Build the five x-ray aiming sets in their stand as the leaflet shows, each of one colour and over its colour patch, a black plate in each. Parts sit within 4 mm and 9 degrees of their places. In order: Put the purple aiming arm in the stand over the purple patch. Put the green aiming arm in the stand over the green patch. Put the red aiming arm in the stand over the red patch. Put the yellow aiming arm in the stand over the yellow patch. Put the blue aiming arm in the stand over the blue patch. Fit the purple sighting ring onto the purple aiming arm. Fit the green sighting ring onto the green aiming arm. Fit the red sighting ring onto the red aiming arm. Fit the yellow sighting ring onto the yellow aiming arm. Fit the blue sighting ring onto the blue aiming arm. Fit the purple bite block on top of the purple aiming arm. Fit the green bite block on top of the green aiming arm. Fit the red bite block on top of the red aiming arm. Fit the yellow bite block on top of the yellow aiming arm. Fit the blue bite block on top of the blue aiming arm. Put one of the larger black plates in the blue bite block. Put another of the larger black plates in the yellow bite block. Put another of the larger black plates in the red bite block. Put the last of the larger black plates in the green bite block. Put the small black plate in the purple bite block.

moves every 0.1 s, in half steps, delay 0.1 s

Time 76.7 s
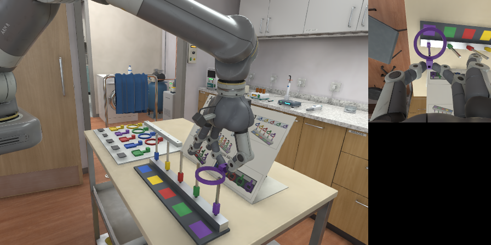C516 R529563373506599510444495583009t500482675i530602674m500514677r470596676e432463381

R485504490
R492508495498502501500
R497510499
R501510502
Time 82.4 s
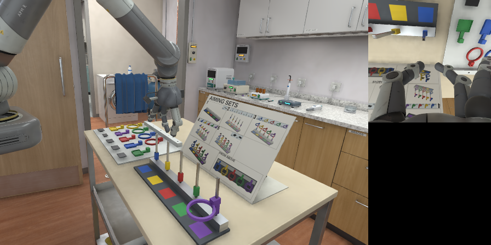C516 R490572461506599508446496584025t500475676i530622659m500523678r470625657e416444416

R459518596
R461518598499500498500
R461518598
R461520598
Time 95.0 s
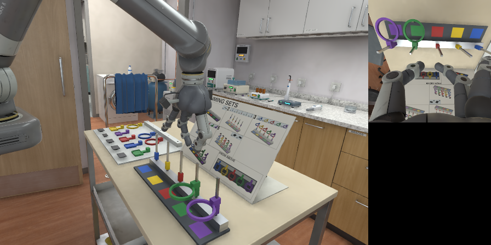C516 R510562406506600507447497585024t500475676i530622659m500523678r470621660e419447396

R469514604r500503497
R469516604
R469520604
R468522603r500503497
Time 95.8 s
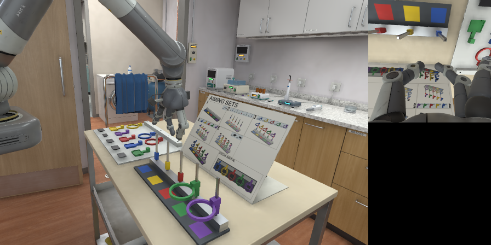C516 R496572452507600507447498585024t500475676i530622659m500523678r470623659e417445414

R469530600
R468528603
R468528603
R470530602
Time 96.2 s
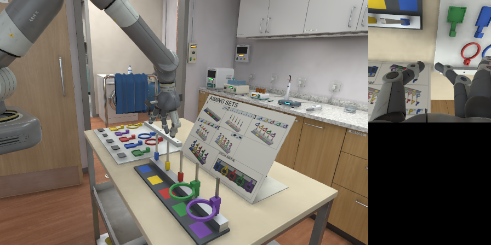C516 R490577472507600507447498585024t500475676i530622659m500523678r470622659e420448425

R471530601
R469530600
R469528597
R473524588
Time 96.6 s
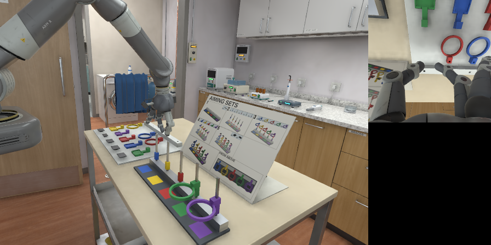C516 R483585497507600507447498585024t500475676i530622659m500523678r470622659e422454437

R479520571
R484514551
R491508531
R494504517
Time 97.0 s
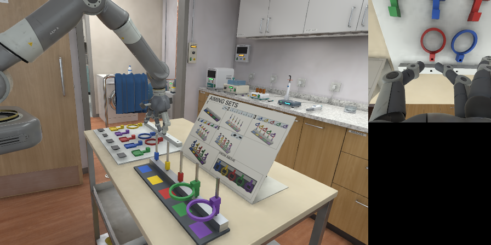C516 R478589511507600507447498585024t500475676i530622659m500523678r470622659e422459447

R498502508502500499500
hold
hold
hold
R500514500
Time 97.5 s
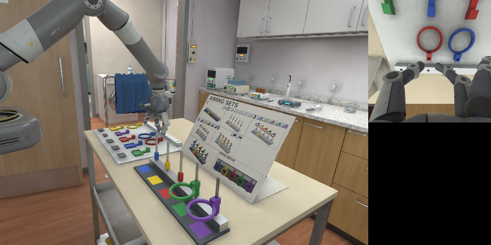C516 R478590513507599507447498585024t500475676i530622659m500523678r470622659e422460449

R500528500
R500538500
R500538500i500503497m500499500r500503498
R499530498t500503499i500502498m500494498r500502498
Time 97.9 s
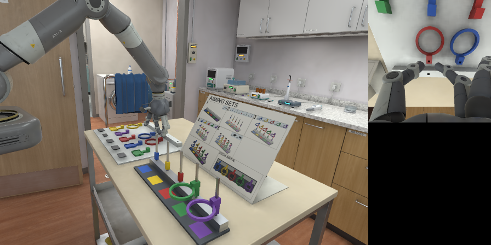C516 R478595513507599507447497585024t500475676i530622659m500523678r470622659e424462450

R500518500t500502500i500503497m500498500r500502498
R500508500t500504499i500502498m500494498r500499500
Rt500500501i500504497m500502501r500501499
hold
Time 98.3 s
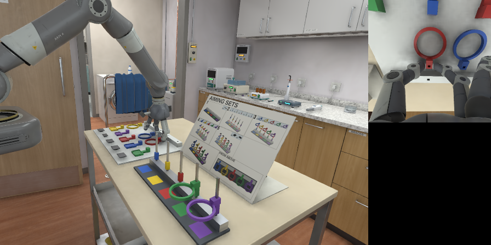C516 R478600513507599508447497585019t500477675i530621660m500519677r470624658e425465452

Rt500503501m500498501
Rt500505500
Rm500495500
Rt500501500m500499500
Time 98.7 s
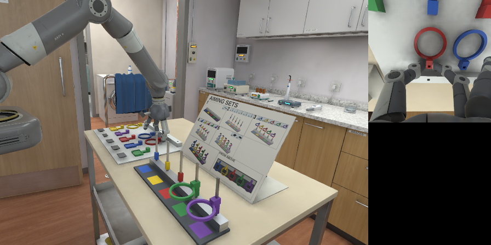C516 R478600513507599508447497585016t500479676i530624657m500518678r470625657e425465452

Rt500508497i500496503m500487495r500496503
Rt500516493i500493506m500475488r500493506
Rt500520491i500493506m500470485r500493506
Ri500492506m500473487r500492506
Ri500492506m500473487r500492506
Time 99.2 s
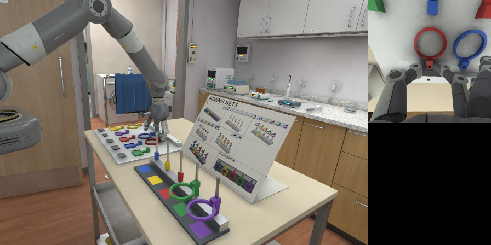C516 R478600513507599508447497585010t500482675i530618662m500515677r470619662e425465451

Ri500492506r500492506
Ri500492505r500492505
R500492500i500492505r500492505
R500480500i500492505r500492505
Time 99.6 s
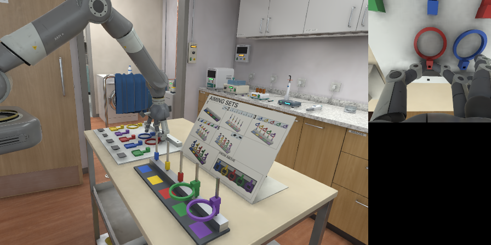C516 R478599513507599508447497584010t500482675i530609669m500515677r470610668e425465451

R500458496i500492505r500492505
R501430490i500492504r500492505
R509418472i500495502r500493504
R516426444500500500500
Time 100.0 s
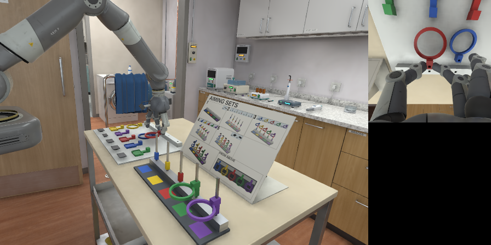C516 R478588511508599508446497584010t500482675i530599675m500515677r470601674e422460448

R521442422i500496501
R526454410
R526458407
R528460406
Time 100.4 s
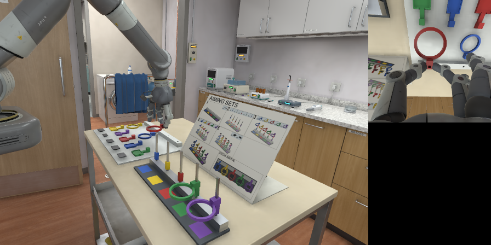C516 R483575494508599508446497584010t500482675i530595676m500515677r470597676e418450436

R528460406
R527460405501500502500
R525464406
R527468405
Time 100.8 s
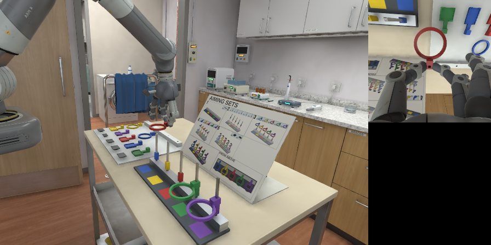C516 R489566473508599509446496584010t500482675i530594676m500515677r470597676e414444424

R529478404
R528488402
R529496399
R530498398499500503500
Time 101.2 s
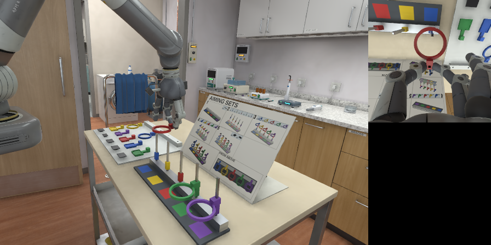C516 R495562451507599509446496584010t500482675i530594676m500515677r470597676e412442415

R529500399
R528500398
R528500402
R526500410
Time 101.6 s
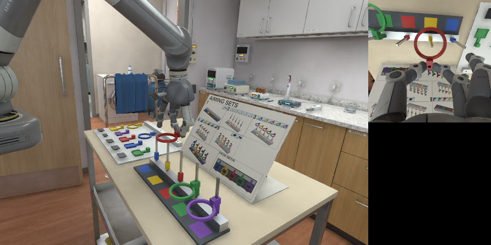C516 R502562429506599509446495584010t500482675i530594676m500515677r470597676e414443407

R522500424
R517500443
R510500462
R507500477
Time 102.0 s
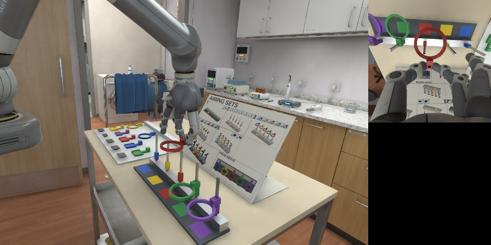C516 R506562414506599509446495584010t500482675i530594676m500515677r470597676e416444400

R503500486
hold
hold
hold
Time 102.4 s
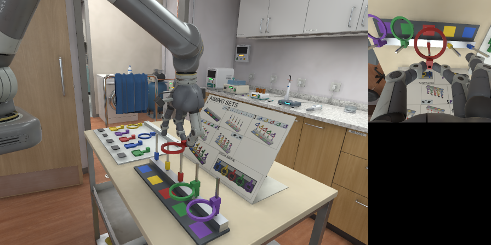C516 R507562411506599509446495584010t500482675i530594676m500515677r470597676e417445399

hold
R492502495
R483506491
R482506490498502501500
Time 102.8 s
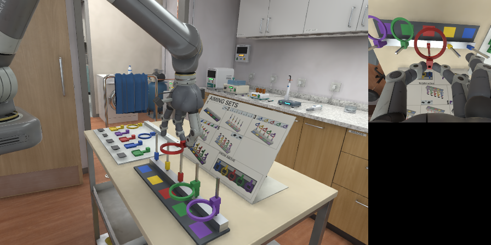C516 R505563410506599509446496584010t500482675i530594676m500515677r470597676e416445399

R487504489
R492508495
R498510497
R500510500
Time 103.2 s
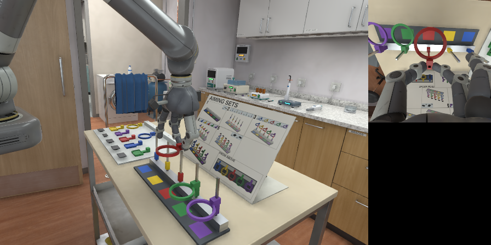C516 R503564409506599508447496585010t500482675i530594676m500515677r470597676e415444399

R500510500
R500510500
R500508500
hold
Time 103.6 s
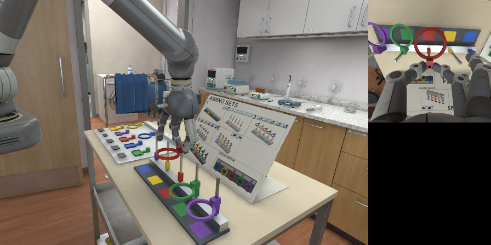C516 R503567409506600508447496585010t500482675i530594676m500515677r470597676e416444399

hold
R500500500
hold
R500502500
R498514501
R498530501
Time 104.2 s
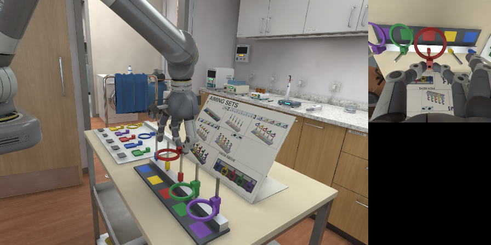C516 R503567409506600508447496585010t500482675i530594676m500515677r470597676e416445399

R500550500
R500562500
R500558500
R500546500
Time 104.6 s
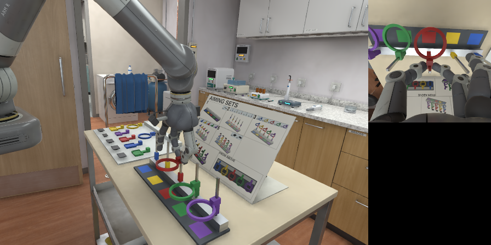C516 R503575409505600508447496585010t500482675i530594676m500515677r470597676e421448398

R500530500
R500516500t500514495m500479491r500499500
R500506500t500505498m500493497
Rt500499500m500501500r500501500
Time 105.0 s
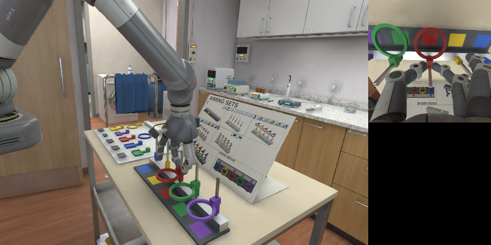C516 R503585409505600508447496585010t500482675i530594676m500515677r470597676e425451397

Rt500498500m500502500r500501500
Rt500496500m500502500
Rt500496500m500503500
Rt500496500i500502499m500504500r500501499
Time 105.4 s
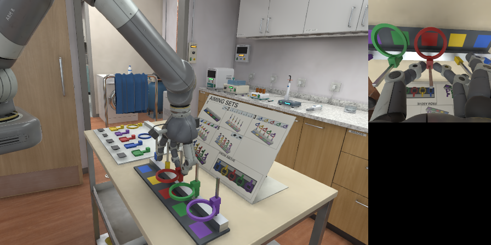C516 R503585409506600508447496585015t500480675i530594676m500518678r470598676e425451397

Ri500510495r500509495
Rt500498500i500516492r500515491
Ri500521488m500502500r500516490
Rt500499500i500516490r500515490
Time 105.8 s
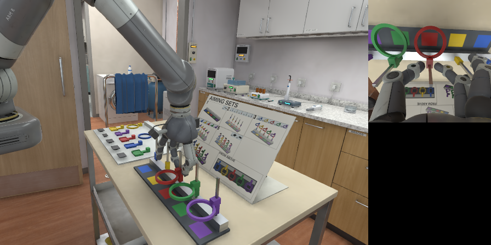C516 R503585409506600508447496585022t500476675i530602672m500521678r470605672e425451397

Ri500513490r500513490
Ri500509493r500510492
Ri500507494
Rr500503497
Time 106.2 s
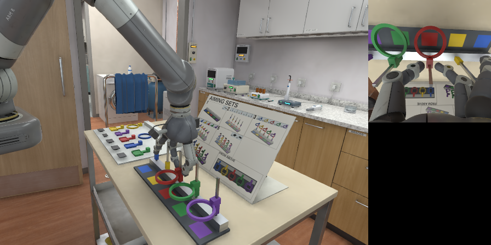C516 R503585409506600508447496585024t500475675i530620660m500523678r470621660e425451397

R500498500
R498486501r500501499
R498468501
R500440500
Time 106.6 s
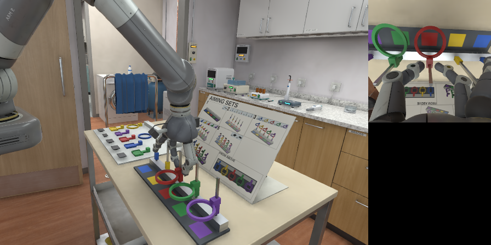C516 R503584409506600508447496585024t500475675i530624657m500523678r470624658e424451397

R499416503
R495412515501500502500
R490426529
R480458556
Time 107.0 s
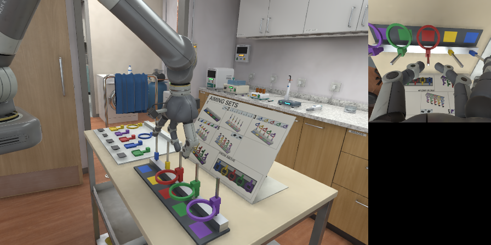C516 R503570410506599508447496585024t500475675i530624657m500523678r470625657e416445399

R469488581
R464506596
R462514600
R462518597
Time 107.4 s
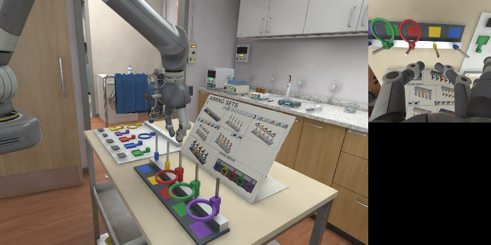C516 R496563426505600508447496585024t500475675i530624657m500523678r470625657e411441405

R463518599
R462518600
R462518600499498498500
R461518598
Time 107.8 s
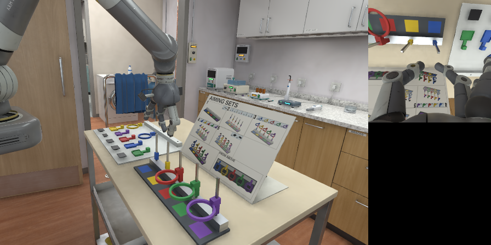C516 R488567448505600508447496585024t500475675i530624657m500523678r470625657e410440413

R463518599502500499500
R462518597
R462518597
R462518600
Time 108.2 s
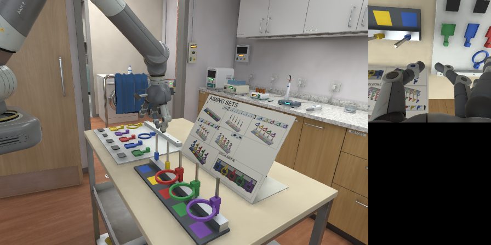C516 R480571470506600508447496585024t500475675i530624657m500523678r470625657e410442422

R462518600
R463518599
R463518599
R462518597501500497500
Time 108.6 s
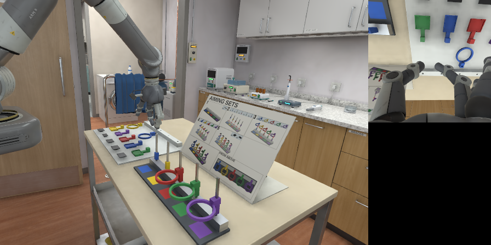C516 R471575492506600508447496585024t500475675i530624657m500523678r470625657e412445433

R462518597
R461516598
R463518599
R463518599
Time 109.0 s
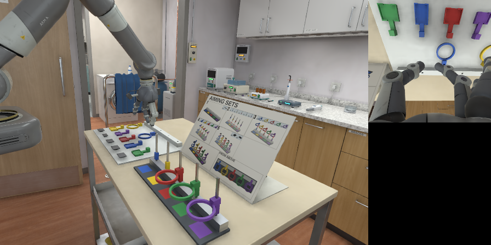C516 R463579514507599508447497585024t500475675i530624657m500523678r470625657e412450446

R461518598
R461518598
R462518597
R463518599
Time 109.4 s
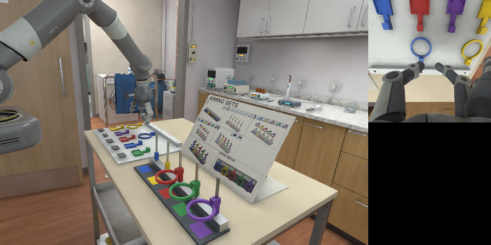C516 R456583533507599507447497585024t500475675i530624657m500523678r470625657e411458459

R463518599
R465518593
R468516584501498497500
R474512566
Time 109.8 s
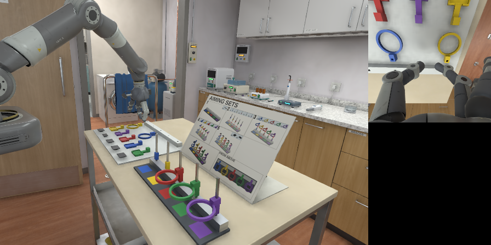C516 R448587555507600507447497585024t500475675i530624657m500523678r470625657e409469473

R481508546
R489504528
R494502517
hold
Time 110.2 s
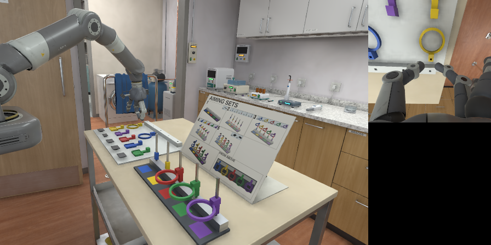C516 R442590568508599507446498584024t500475675i530624657m500523678r470625657e406477481

hold
hold
hold
R500514500
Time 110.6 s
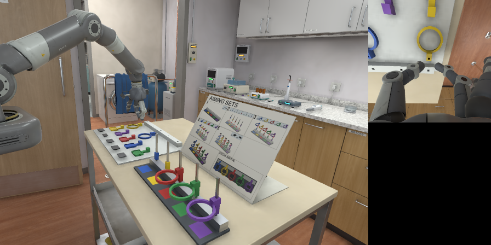C516 R442590570508599508446498584024t500475675i530624657m500523678r470625657e406477481

R500528500
R500538500
R501538502t500501500m500498500
R500530500t500503499i500499501m500495498r500499501
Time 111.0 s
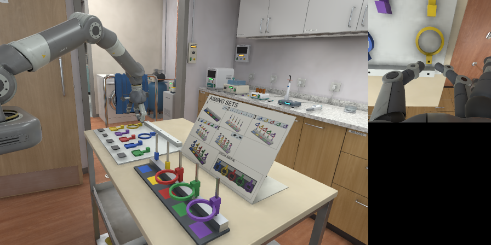C516 R442595570508599507446498584024t500475675i530624657m500523678r470625657e407480483

R500520500t500501500i500501500m500498500r500500499
Rt500504499i500499502m500494498r500498501
Rt500500501i500501500m500501502r500501499
Rt500503499i500498502m500495499r500499501
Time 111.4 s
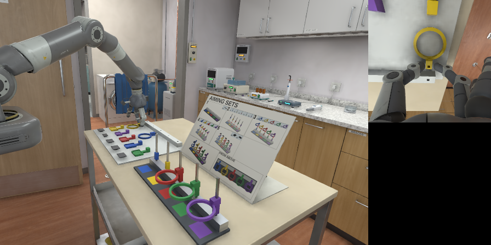C516 R442600570508599508446498584019t500477675i530625657m500520677r470623658e407483484

Rt500501501i500500499m500500502r500501499
Rt500504501m500496501
Rt500503501
Rt500504500m500497500
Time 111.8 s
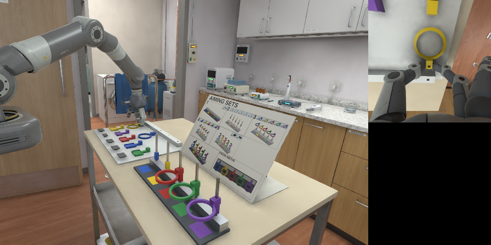C516 R442600570508599508446498584015t500479676i530622660m500517678r470624657e407483484

Rt500505498i500503497m500491496r500499501
Rt500513494i500501500m500479490r500497503
Rt500516492i500496503m500474487r500494505
Rt500514494i500494505m500477489r500492506
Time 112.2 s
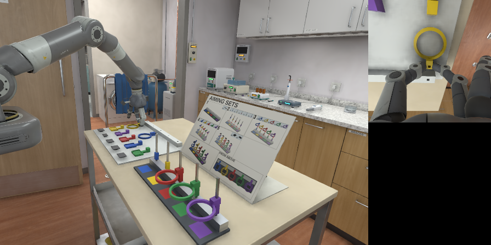C516 R442600570508599508446498584010t500481675i530619662m500515678r470623658e407482484

Rt500515494i500492506m500475489r500492506
Rt500516493i500492506m500473487r500492506
Ri500493505r500492505
R501492497i500494504r500492505
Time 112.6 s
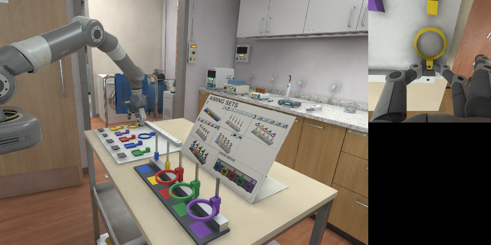C516 R442600570508599508446498584010t500482675i530611668m500515677r470613665e407483484

R501480495i500497502r500492505
R508464482r500493504
R517450458i500498501r500494504
R526450434r500494504
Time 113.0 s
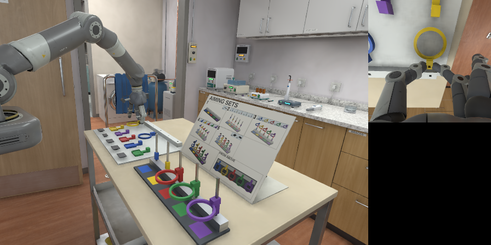C516 R443594567508599508446498584010t500482675i530607671m500515677r470604671e407479482

R533460415r500494503
R535472407i500498501r500493504
R536476404499500503500
R536476404i500497501r500496502
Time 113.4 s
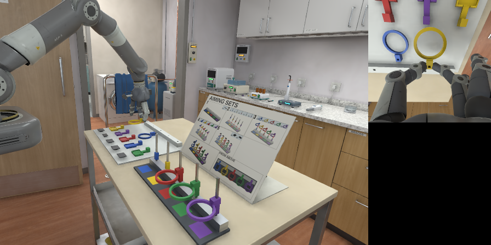C516 R449587551508599508446497584010t500482675i530605672m500515677r470598674e409465469

R536474404
R536474404i500497501
R536476404i500495502
R536476404
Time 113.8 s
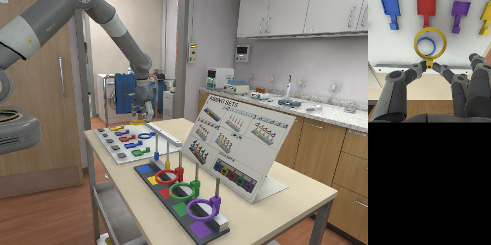C516 R458580527508599509446497584010t500482675i530601674m500515677r470594676e411455454

R536476404i500495502
R536476404
R537476406
R537476406501500502500
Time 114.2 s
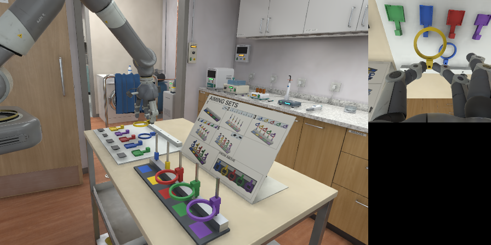C516 R466575506507599509446497584010t500482675i530596676m500515677r470594676e411447441

R537476406
R538474403
R536476404
R536476404
